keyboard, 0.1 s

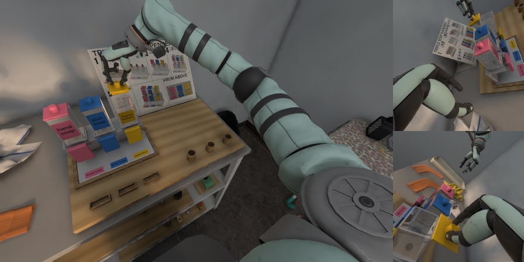R -214 250 405, -23 97 -8, -91 -24 -32, 7, tips 13 24 105, 13 50 106, 5 37 54. L -490 220 229, -1 100 1, -39 0 -92, 17, tips 13 -19 104, 13 -59 106, 6 -37 62. Base. Head -31 41. Camera 1368, 5 74 67, 100 -7 0

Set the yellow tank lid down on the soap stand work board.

R> d2 s4 x7 L> x1
